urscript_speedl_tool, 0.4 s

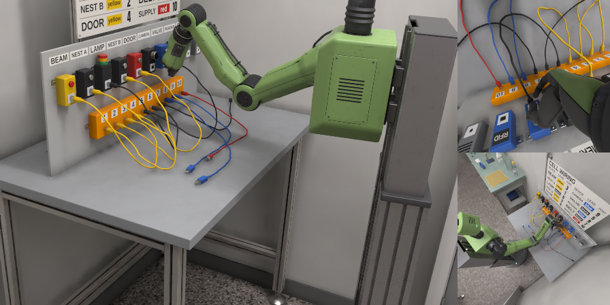R -166 455 1771, -34 38 86, -20 86 -46, 5, tips 18 34 105, 19 63 108, 6 45 63, -10 44 55. Base. Camera 676, 2 40 92, 100 -6 0

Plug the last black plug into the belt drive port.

speedl(in_tool([0.094, -0.021, -0.100, 0.29, 0.00, 0.54]), a=5)
rq_move(226)
set_thumb([-0.003, -0.013, 0.005])
set_index([-0.004, 0.008, 0.001])
set_middle([0.000, -0.004, 0.022])
set_ring([0.000, -0.008, 0.023])
set_base([0.000, 0.000, -0.002])
